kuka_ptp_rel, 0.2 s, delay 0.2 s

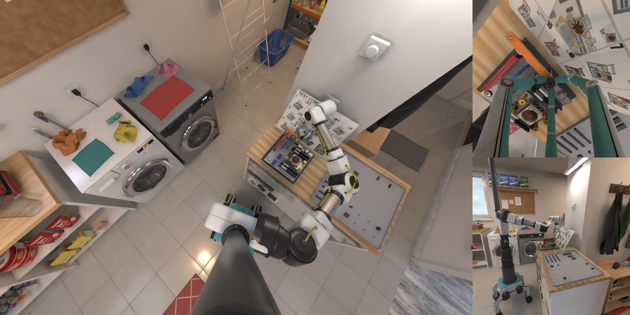R joints 70 32 -63 82 70 -102 134, 673 -211 121, 0 0 -100, 0 -100 0, 21, tips 0 -18 200, 14 8 199, -14 9 200. Torso joints 424. Base. Camera 38 14 1063, 33 14 -93, 37 -93 0

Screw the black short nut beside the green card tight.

PTP_REL {A1 1.09, A2 0.30, A3 -1.74, A4 -0.07, A5 1.15, A6 0.90, A7 -23.80}
GRIP(32.3)
SET_thumb({thumb_x 0.0, thumb_y -1.2, thumb_z -0.1})
